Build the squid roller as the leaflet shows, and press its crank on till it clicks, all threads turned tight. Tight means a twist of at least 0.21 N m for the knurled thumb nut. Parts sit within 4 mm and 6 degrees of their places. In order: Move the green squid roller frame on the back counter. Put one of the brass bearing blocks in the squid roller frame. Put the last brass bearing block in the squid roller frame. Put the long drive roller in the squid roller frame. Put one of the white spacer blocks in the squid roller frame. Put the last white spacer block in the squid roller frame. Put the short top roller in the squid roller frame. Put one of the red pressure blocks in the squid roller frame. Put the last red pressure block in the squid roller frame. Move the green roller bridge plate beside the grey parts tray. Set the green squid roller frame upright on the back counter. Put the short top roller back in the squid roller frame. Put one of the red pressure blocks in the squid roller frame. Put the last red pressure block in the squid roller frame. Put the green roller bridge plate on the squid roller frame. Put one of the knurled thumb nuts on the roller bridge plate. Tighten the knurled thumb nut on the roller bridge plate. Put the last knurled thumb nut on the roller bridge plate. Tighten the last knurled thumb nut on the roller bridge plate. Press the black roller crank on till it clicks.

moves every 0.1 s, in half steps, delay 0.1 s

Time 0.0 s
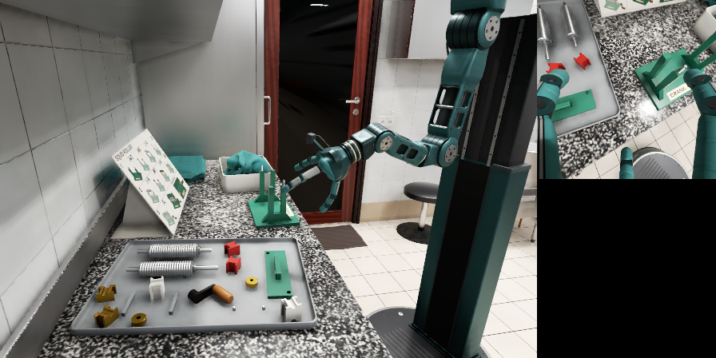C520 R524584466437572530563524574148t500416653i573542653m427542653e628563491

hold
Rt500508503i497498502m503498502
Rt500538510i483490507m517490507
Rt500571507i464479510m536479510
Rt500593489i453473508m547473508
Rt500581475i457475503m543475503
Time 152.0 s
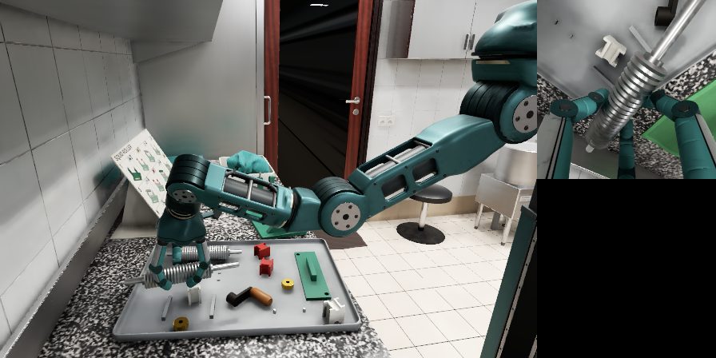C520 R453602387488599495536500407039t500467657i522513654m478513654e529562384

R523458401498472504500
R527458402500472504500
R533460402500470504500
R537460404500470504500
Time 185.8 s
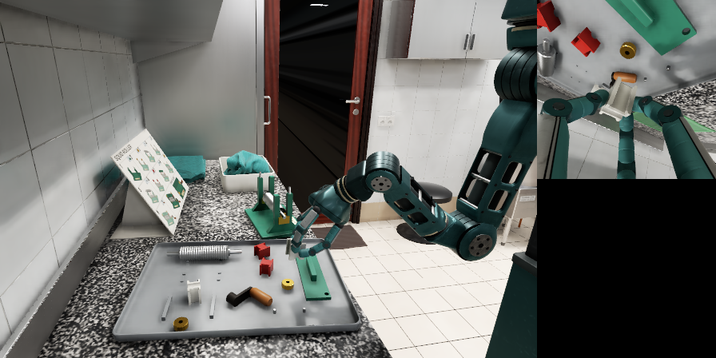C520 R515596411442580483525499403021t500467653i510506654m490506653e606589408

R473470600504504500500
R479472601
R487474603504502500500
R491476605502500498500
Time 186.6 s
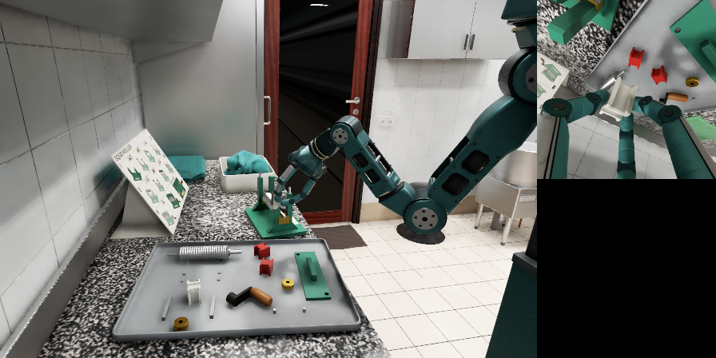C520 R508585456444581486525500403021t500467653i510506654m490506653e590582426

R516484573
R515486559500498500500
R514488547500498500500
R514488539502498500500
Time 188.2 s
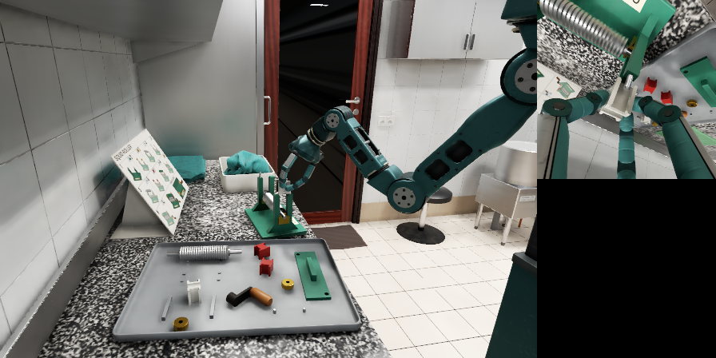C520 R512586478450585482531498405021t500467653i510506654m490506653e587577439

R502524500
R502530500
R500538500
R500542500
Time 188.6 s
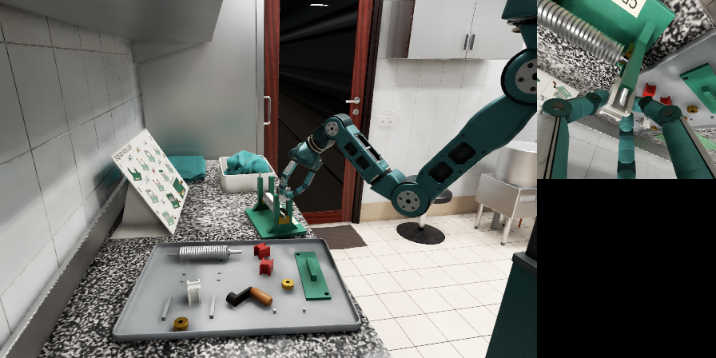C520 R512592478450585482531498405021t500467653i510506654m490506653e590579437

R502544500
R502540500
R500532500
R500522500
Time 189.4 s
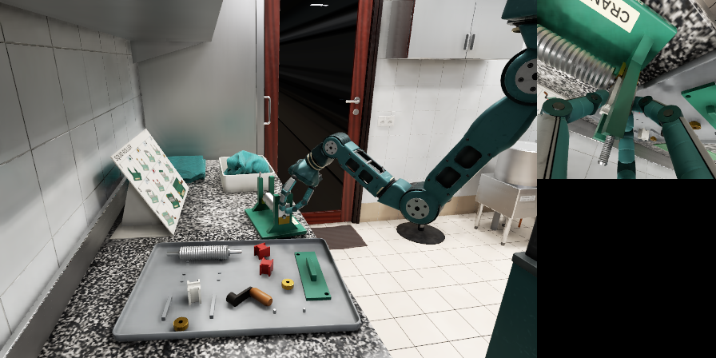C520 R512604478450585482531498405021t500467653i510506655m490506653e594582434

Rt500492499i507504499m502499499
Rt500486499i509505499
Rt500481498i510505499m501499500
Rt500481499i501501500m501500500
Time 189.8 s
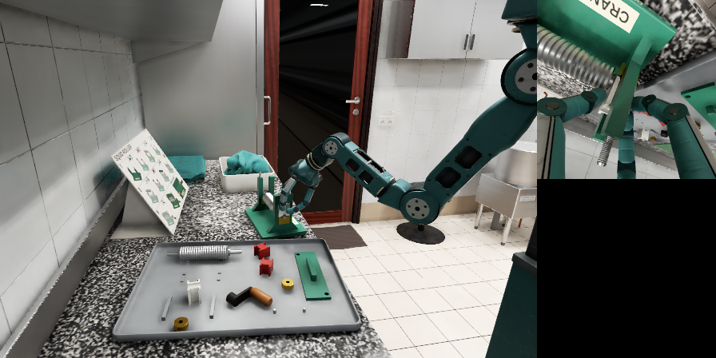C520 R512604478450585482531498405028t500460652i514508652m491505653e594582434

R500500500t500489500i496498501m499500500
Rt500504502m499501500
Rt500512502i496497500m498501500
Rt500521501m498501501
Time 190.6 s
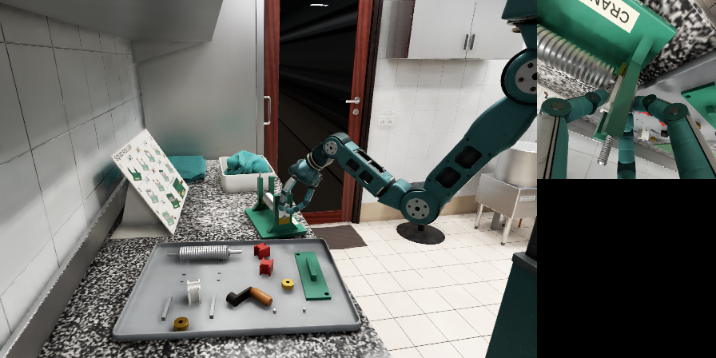C520 R513604478450585483531499405025t500467654i513508653m488507654e594582434

Rt500496497m505497497
R502500498t500488497i496498499m507496496
R508488502t500482497i496498499m507496496
R514472505t500482499i499499499m506497497
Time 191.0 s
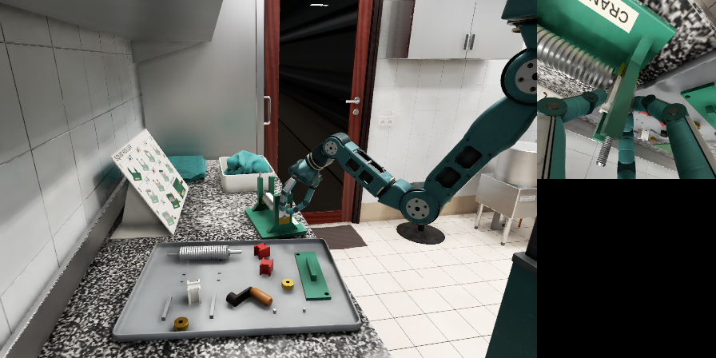C520 R513604478450585482531498405025t500462652i512507653m490506652e594582434

R518464507502500500500t500497502i501501500m499500501
R522466507502502500500t500506502m495503502
R524470509504504502500t500510502m494503502
R525476513506508502500i501501500
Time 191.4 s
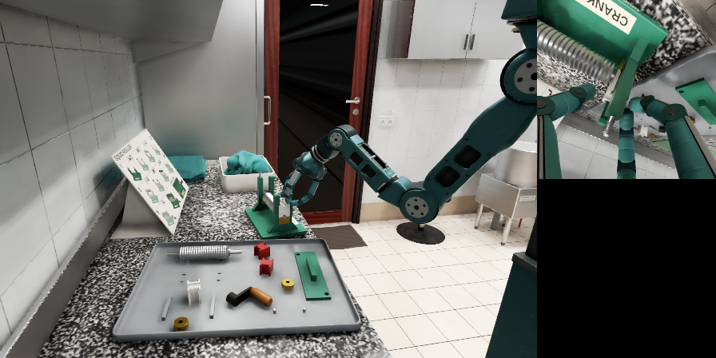C520 R516598479450585483531499405030t500449652i511506652m494503651e594582435

R529484519512516503500t500503500m497502501
R533492524518522505500
R540498528526526507500
R546498532534528508500m502499499
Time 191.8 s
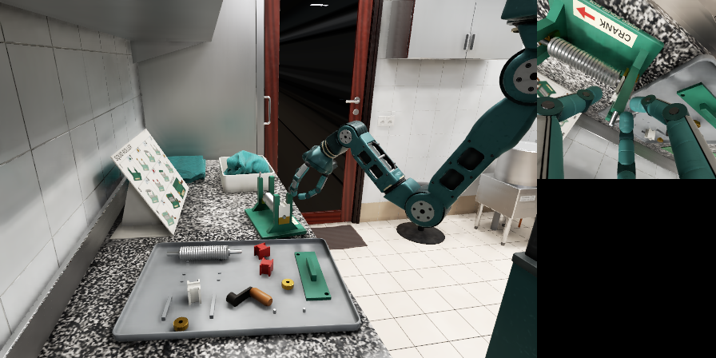C520 R523594483447585496520508402032t500457653i512507652m486508653e598584432

R556490535541528510500m510494495
R557486525543526510500m503498498
R553480513540520508500m501500500
R546474504536512506500
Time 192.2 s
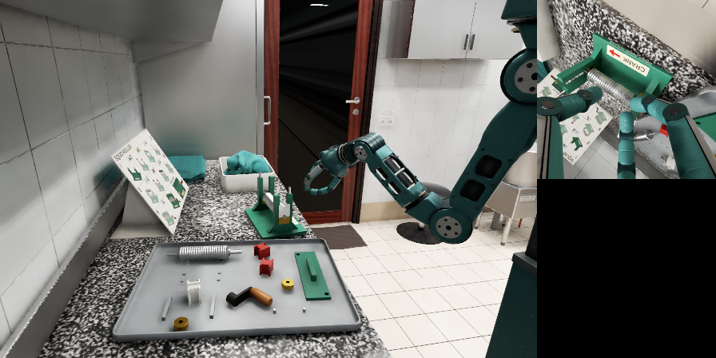C520 R534592491444577531498536407029t500458653i512507652m489506651e610589421

R538472500530508504500m499501501
R530476498526506505500
R524480497522504503500
R520482497516502501500
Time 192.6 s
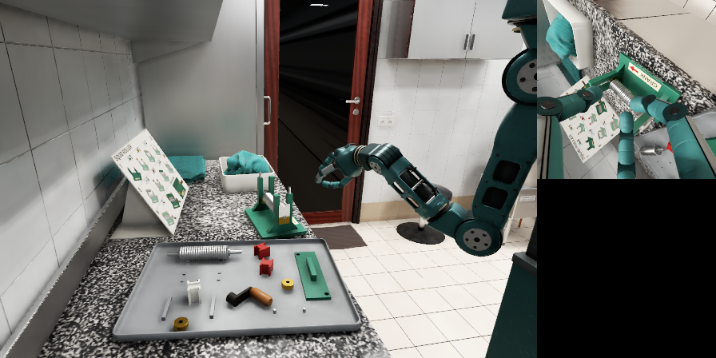C520 R543586491444565552490557418030t500458653i512507652m488507652e620591413

R510490497510500501500
hold
R500500500
hold
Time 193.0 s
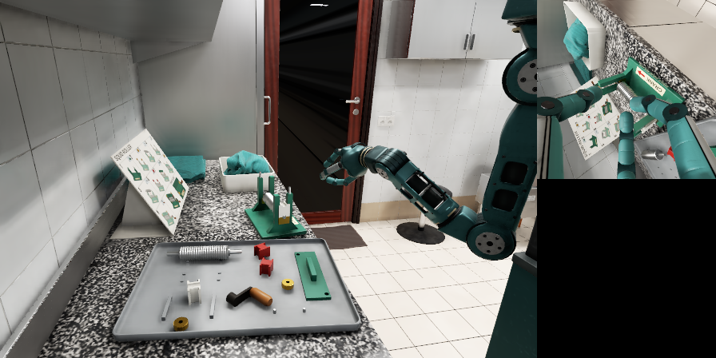C520 R545583491444560558489564424030t500458653i512507652m488507652e623591410

hold
R500490500e498490502
R500474500e498472502
R500458500e498460502
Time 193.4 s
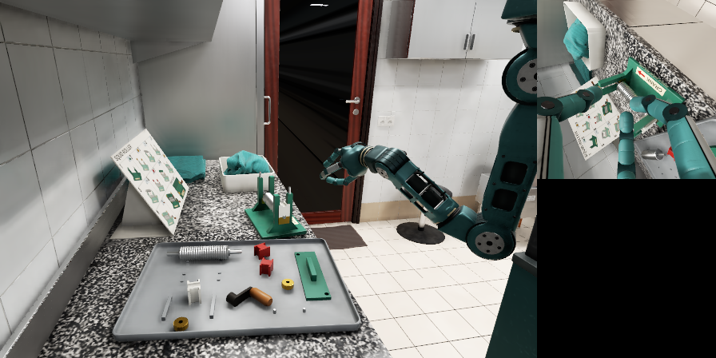C520 R546582491444560557489563423030t500458653i512507652m488507652e623591411

R500452500e496458502
R500454500e496460502
R500462500e500460500
R500478500e504466498
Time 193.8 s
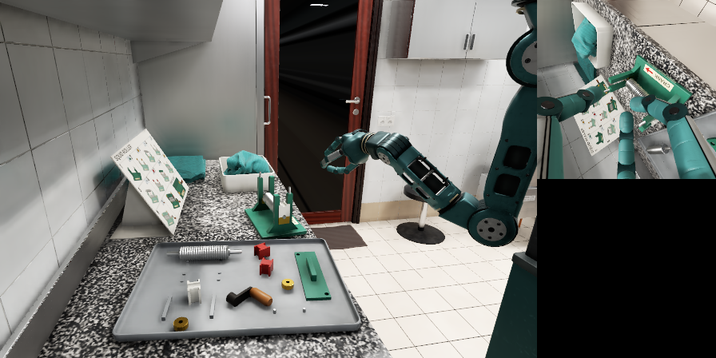C520 R545573491444560557489563423030t500458653i512507652m488507652e622582411

hold
hold
hold
hold
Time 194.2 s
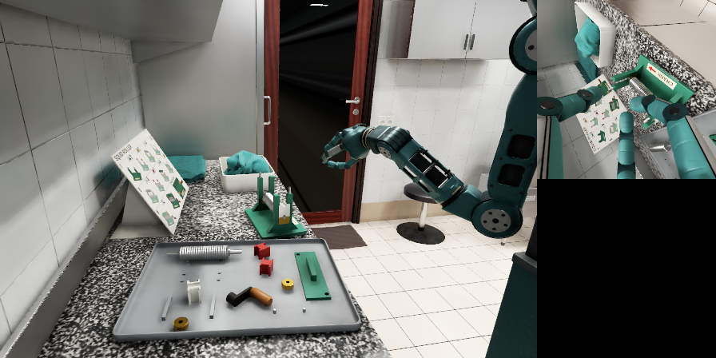C520 R545570491444560557489563423030t500458653i512507652m488507652e623578410

hold
B503500500
B512500500
B525500500
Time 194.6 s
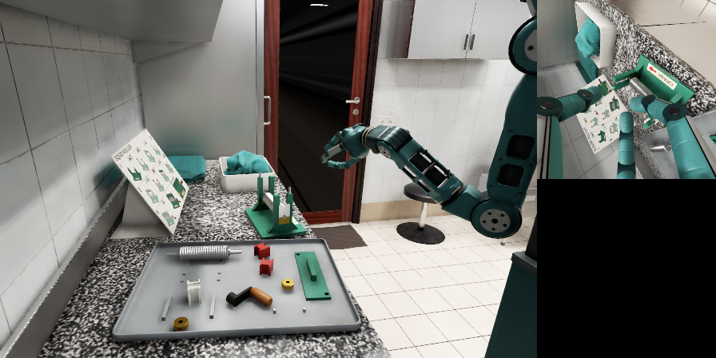C520 R545570491444560557489563423030t500458653i512507652m488507652e623578411

B537500500
B547500499
B555500499
B560500499
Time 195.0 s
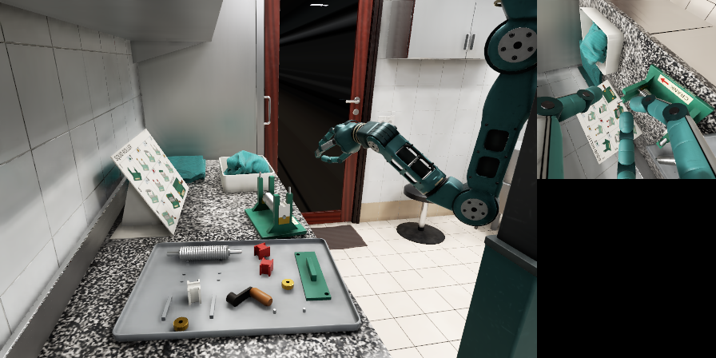C520 R543570509444560558489563423030t500458653i512507652m488507652e621578425

B563500499
B564500499
B563500499
B559500500
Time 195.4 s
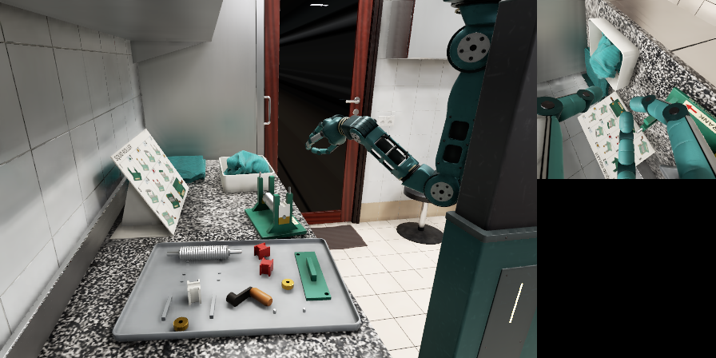C520 R538570536444560558489563423030t500458653i512507652m488507652e616578452

B552500500
B543500500
B533500499
B521500500
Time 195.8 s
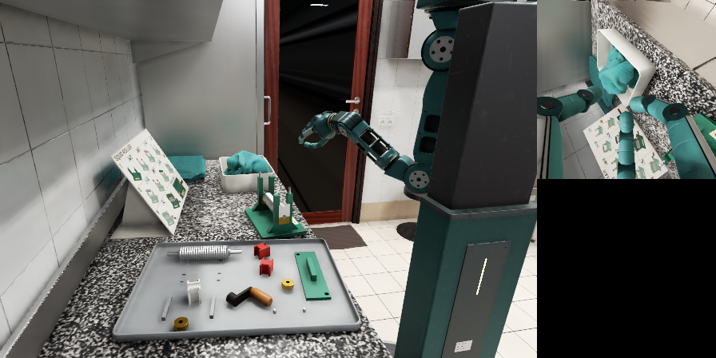C520 R535570558444560557489563423030t500458653i512507652m488507652e612578475

B509500500
B501500503
B499500509
B500500516
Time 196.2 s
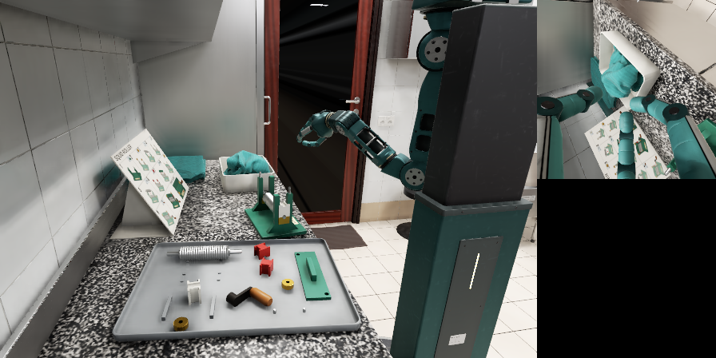C520 R534570561444560557489563423030t500458653i512507652m488507652e612578480

B500500523
R498502504 B500500530
R498502500 B500500537
B501500542
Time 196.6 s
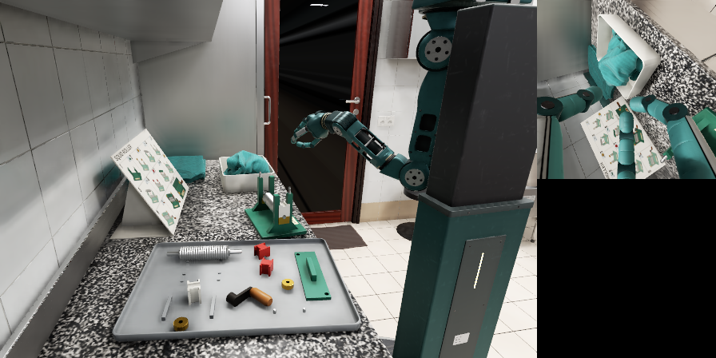C520 R526570554440560553495563423030t500458653i512507652m488507652e610578480

B500500548
B500500553
B500500558
R498500500 B500500563
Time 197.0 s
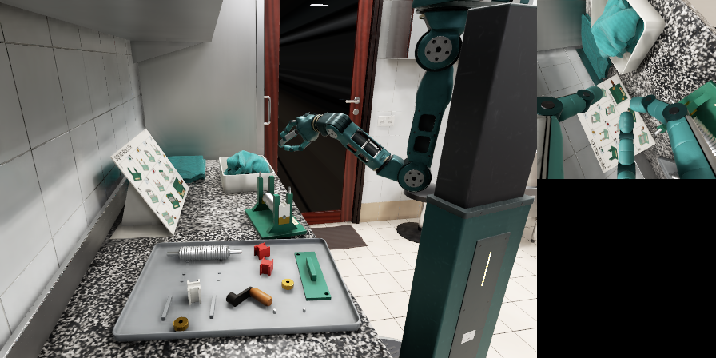C520 R513570539433560544506563423030t500458653i512507652m488507652e607578479

B500500568
B500500572
B500500575
B500500578
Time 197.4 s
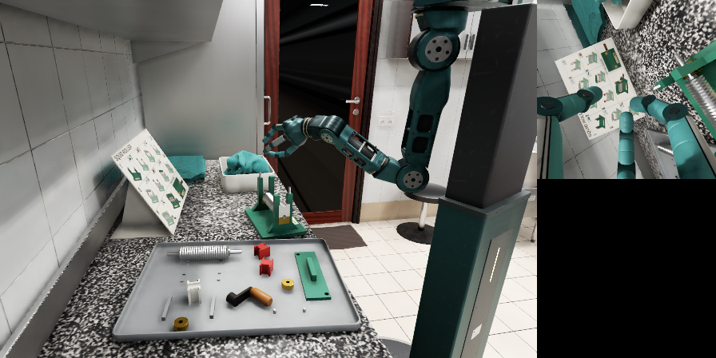C520 R499570516425560529522563426030t500458653i512507652m488507652e604578477

B500500580
B500500582
B500500584
B500500585
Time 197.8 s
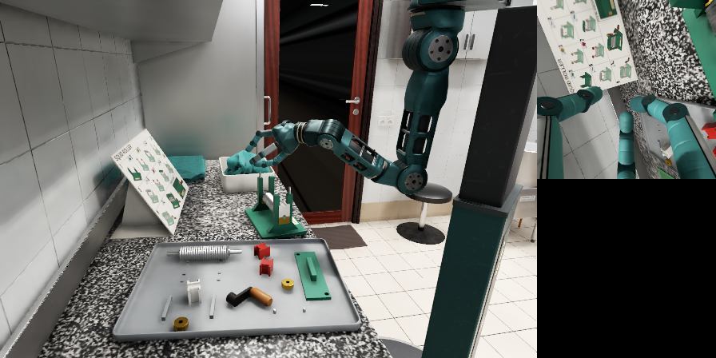C520 R488570486420560510540563434030t500458653i512507652m488507652e600578473

B500500585
B500500585
B500500584
B500500582
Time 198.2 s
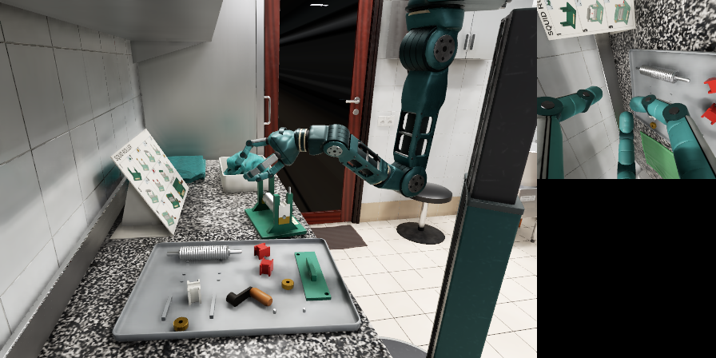C520 R486570452421560489555563446030t500458653i512507652m488507652e597578468

B500500580
B500500578
B500500575
B500500571
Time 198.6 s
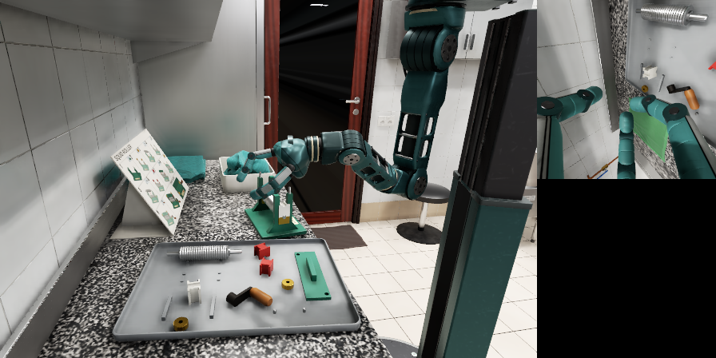C520 R491570422426560470567563461030t500458653i512507652m488507652e595578463

B500500567
B500500562
B500500557
B500500552
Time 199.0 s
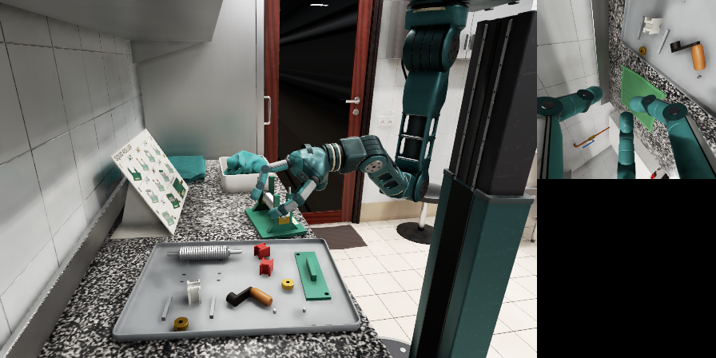C520 R501570398433560456573563475030t500458653i512507652m488507652e595578459

B500500546
R500500502 B500500541
B500500534
B500500528
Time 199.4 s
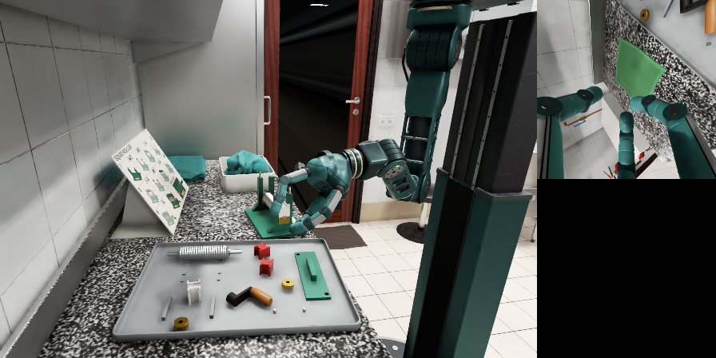C520 R511570383439560448576563485030t500458653i512507652m488507652e595578456

B500500521
B500500514
R498500502 B500500507
B504500502
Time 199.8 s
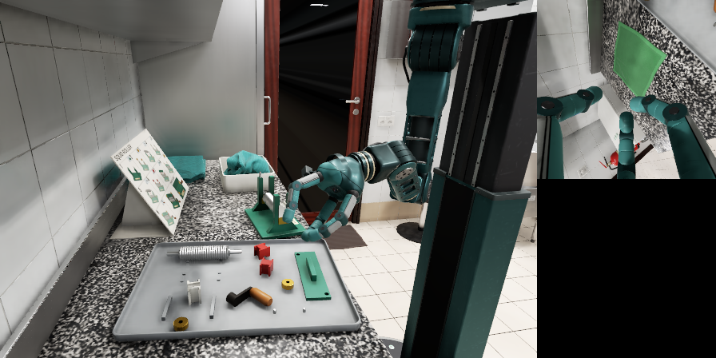C520 R515570377442560444577563489030t500458653i512507652m488507652e596578455

B513500500
B521500500
B520500500
hold
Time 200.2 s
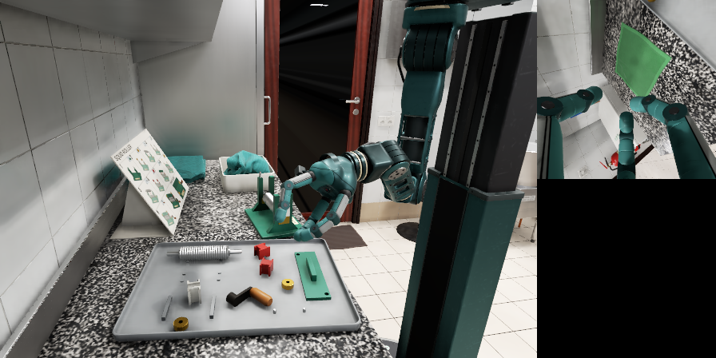C520 R510570376442560444576564489030t500458653i512507652m488507652e591578454

hold
hold
hold
hold
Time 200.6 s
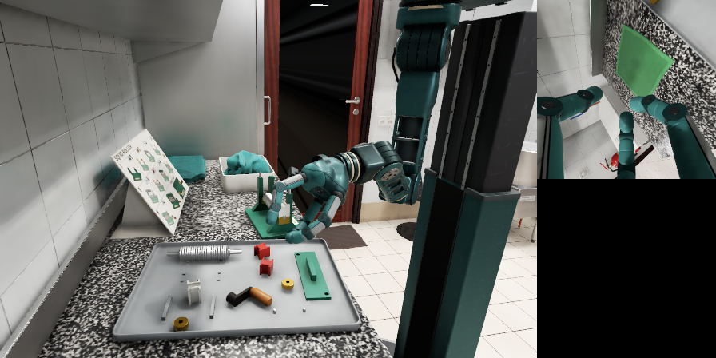C520 R509570376443560444576564489030t500458653i512507652m488507652e588578453

hold
hold
hold
hold
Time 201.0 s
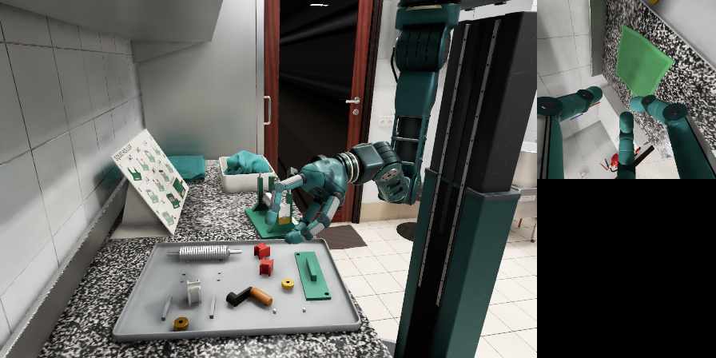C520 R507570376443560444577563489030t500458653i512507652m488507652e588578453

hold
R490512497506502498500
R476528493512502495500
R468536492516504495500
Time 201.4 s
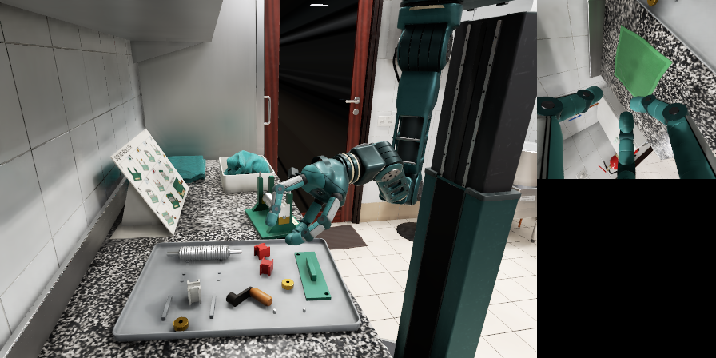C520 R507572375443562446577563490030t500458653i512507652m488507652e588578453

R466540494518504495500
R460546494522506493500
R450556497528506491500
R436568499535508488500
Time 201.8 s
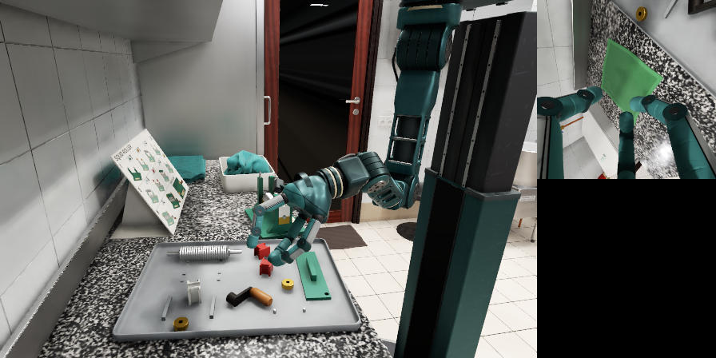C520 R498582374444572458580560497030t500458653i512507652m488507652e583577447

R424576504541508484500
R419576514549508479500
R417574524553506475500
R420562536555504471500
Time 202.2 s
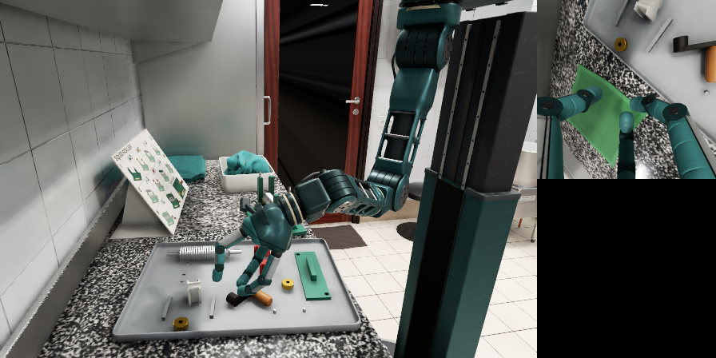C520 R482599377454588488588547510030t500458653i512507652m488507652e570573434

R426550548552504469500
R441532551547502472500
R456518548539500472500
R470508544531500476500
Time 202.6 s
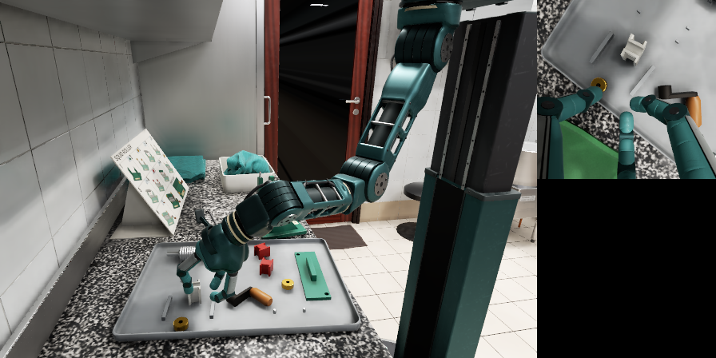C520 R468608388475594523596520521030t500458653i512507652m488507652e552562422

R478502537523498481500
R486498531517498485500
R489496525513500487500
R495498516508500494500
